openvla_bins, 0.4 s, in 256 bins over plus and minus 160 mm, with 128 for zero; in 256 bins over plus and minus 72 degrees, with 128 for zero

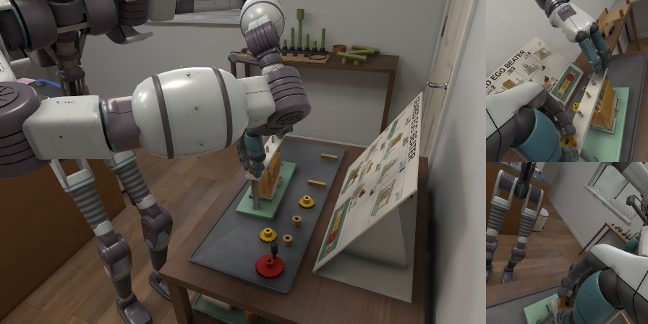R 27 9 822, 5 82 57, -30 -54 79, 15, tips 21 39 152, 35 74 154, 8 74 153. L 103 -102 985, 9 86 50, -40 -43 81, 16, tips 23 -38 153, 34 -76 154, 8 -73 154. Base. Camera 605, -6 -84 -54

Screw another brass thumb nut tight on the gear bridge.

128 127 128 130 152 143 1 128 128 128 128 128 128 128 128 128 128 128 128 130 149 142 1 127 125 126 128 130 127 128 130 127 128 128 128
